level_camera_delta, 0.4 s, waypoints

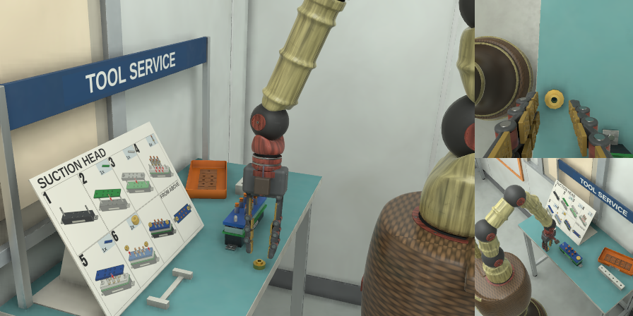R 67 554 980, -3 99 -14, -97 1 24, 38. Base. Camera 605, 1 34 94, 100 -3 0

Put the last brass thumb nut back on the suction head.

R500528501 B500500500
